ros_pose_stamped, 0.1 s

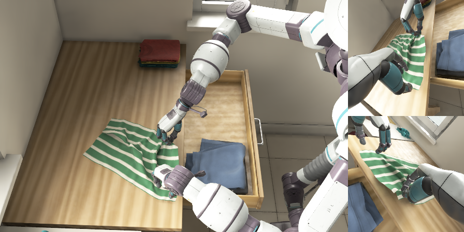R 680 -122 172, -1 0 -100, 91 42 -1, 0, tips 25 55 151, 34 68 154, 6 65 152. L 693 127 168, 0 -1 -100, -55 84 -1, 46, tips 21 -24 153, 30 -91 155, 6 -90 154. Base. Camera 682 1061 1618, -1 -67 -74, -100 1 1
right_pose: {position: {x: 0.6796, y: -0.1218, z: 0.1724}, orientation: {x: -0.537, y: -0.844, z: 0.003, w: 0.001}}
right_gripper: {position: 0.0000}
right_thumb: {thumb_x: 0.0246, thumb_y: 0.0548, thumb_z: 0.1509}
right_index: {index_x: 0.0344, index_y: 0.0679, index_z: 0.1541}
right_middle: {middle_x: 0.0063, middle_y: 0.0649, middle_z: 0.1519}
left_pose: {position: {x: 0.6931, y: 0.1265, z: 0.1679}, orientation: {x: 0.286, y: -0.958, z: 0.006, w: 0.000}}
left_gripper: {position: 0.0462}
left_thumb: {thumb_x: 0.0210, thumb_y: -0.0243, thumb_z: 0.1534}
left_index: {index_x: 0.0301, index_y: -0.0914, index_z: 0.1547}
left_middle: {middle_x: 0.0056, middle_y: -0.0905, middle_z: 0.1543}
base: {forward: 0.0000, left: 0.0000, turn_left: 0.000}

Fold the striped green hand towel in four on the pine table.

right_thumb: {thumb_x: 0.0251, thumb_y: 0.0779, thumb_z: 0.1396}
right_index: {index_x: 0.0294, index_y: 0.0481, index_z: 0.1450}
right_middle: {middle_x: 0.0068, middle_y: 0.0608, middle_z: 0.1494}
left_pose: {position: {x: 0.6902, y: 0.1214, z: 0.1659}, orientation: {x: 0.289, y: -0.957, z: 0.008, w: -0.001}}
left_gripper: {position: 0.0467}
left_thumb: {thumb_x: 0.0210, thumb_y: -0.0246, thumb_z: 0.1534}
left_index: {index_x: 0.0301, index_y: -0.0924, index_z: 0.1545}
left_middle: {middle_x: 0.0057, middle_y: -0.0909, middle_z: 0.1544}
base: {forward: 0.0000, left: -0.0001, turn_left: 0.000}
